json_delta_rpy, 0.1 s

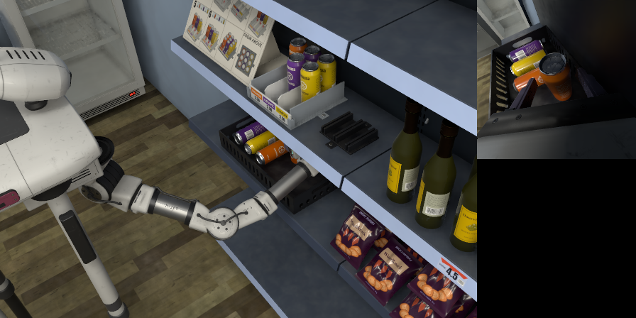R 886 -67 106, 27 83 -48, 95 -30 0, 80. Base. Camera 90 -1113 1259, 35 65 -68, 83 -55 -11

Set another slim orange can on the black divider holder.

{"arm": {"position": {"x": 1.6, "y": 4.9, "z": -3.2}, "grip": 0.36}}
